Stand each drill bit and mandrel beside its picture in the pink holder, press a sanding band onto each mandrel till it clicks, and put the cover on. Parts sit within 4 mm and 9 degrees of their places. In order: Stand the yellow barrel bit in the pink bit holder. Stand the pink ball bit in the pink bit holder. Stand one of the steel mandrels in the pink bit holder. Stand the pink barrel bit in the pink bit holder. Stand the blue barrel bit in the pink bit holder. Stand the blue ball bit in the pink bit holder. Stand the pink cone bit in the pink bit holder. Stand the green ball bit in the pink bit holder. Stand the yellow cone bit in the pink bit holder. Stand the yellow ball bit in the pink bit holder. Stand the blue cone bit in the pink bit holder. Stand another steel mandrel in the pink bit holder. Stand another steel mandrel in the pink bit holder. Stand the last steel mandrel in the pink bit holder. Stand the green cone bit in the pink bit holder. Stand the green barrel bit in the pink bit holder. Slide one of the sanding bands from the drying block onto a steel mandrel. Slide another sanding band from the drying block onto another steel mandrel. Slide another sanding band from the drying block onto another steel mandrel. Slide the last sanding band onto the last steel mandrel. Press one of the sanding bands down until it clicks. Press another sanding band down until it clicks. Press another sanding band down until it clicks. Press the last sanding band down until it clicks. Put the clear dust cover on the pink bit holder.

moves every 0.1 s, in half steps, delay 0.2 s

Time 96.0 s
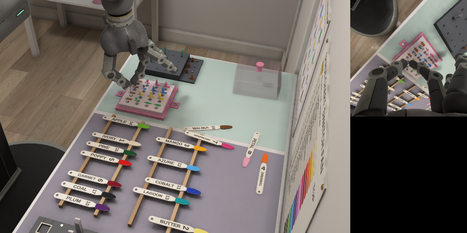C542 R472668465507600504588492547003t500485676i530616664m500511678r470616664e416515477

hold
hold
R495500498
R492500496
R494500496
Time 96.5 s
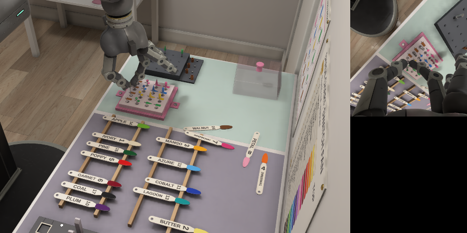C542 R472668465507600504588492547003t500485676i530616664m500511678r470616664e416515477

hold
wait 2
R503500501
R507502502
R510502503
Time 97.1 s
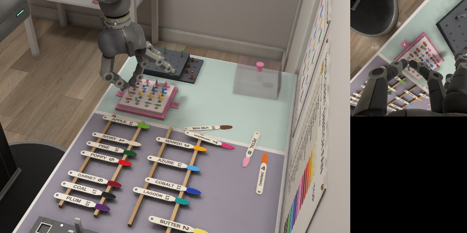C542 R471668465507600504588492547003t500485676i530616664m500511678r470616664e416515477

R507502502
R503502501
R500506500e506502506
R500508500
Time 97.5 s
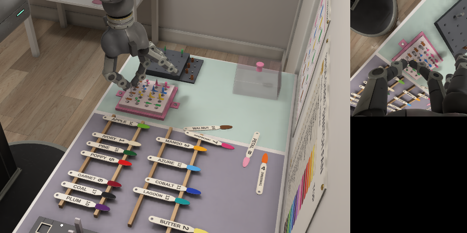C542 R472668465507600504588492547003t500485676i530616664m500511678r470616664e417516477

R500510500
R497510499
R497512499
R498512501
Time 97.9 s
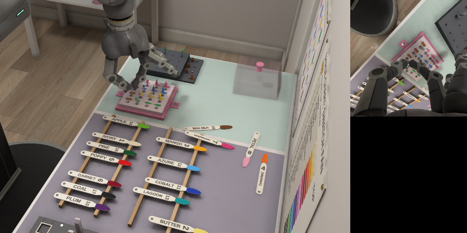C542 R472670465507600504588492547003t500485676i530616664m500511678r470616664e419516477

R500508500
hold
hold
Rm500499499
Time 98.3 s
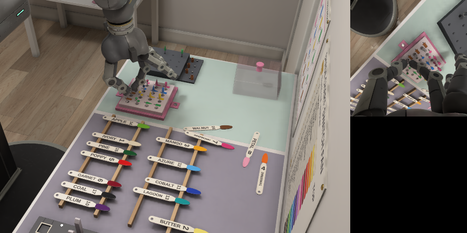C542 R472672465507600504588492547003t500485676i530616664m500511678r470616664e420518477

Rt500501500m500499500
Rt500499500m500501500
Rt500497500m500502500
Rt500496500m500503500
hold
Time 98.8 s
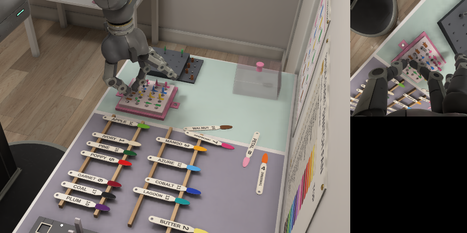C542 R472672465507600504588492547005t500484676i530616664m500512678r470616664e420518477

Rt500499500i500504497m500503500r500504497
Ri500506495r500506495
R500498500i500507495r500507494
R500488500i500505496r500505495
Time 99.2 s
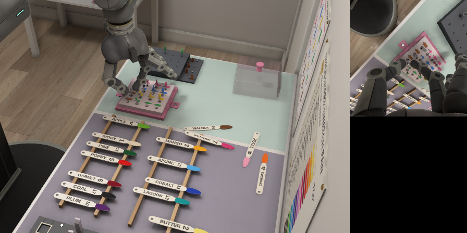C542 R472672465507600504588492547011t500481676i530619662m500515678r470618662e420518477

R501476502i500503498r500504497
R503464516i500501499
R511462536i500503497
R518476562i500502498
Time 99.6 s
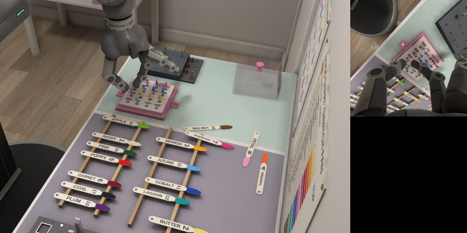C542 R473667466507600504588492547011t500482676i530623659m500516678r470625657e416515478

R525492582i500502498
R528498592i500503497
R527500592
R525500589
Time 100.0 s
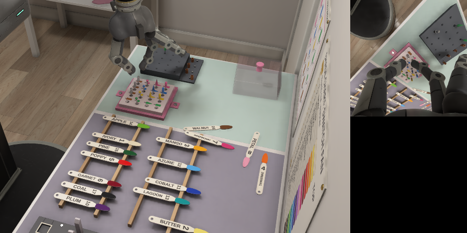C542 R477664483507600503588492547011t500482676i530622659m500516678r470624657e415515487

R524502580
R522508569
R515518554
R510528533
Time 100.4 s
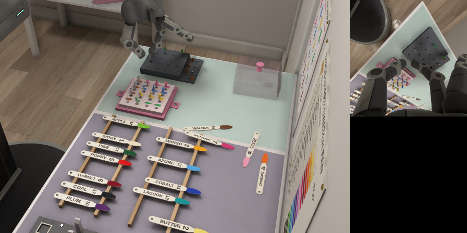C542 R483665500507600503588493547011t500482676i530622659m500516678r470624657e418518495

R505532513
R501528504e516514509
R500518500
R500508500
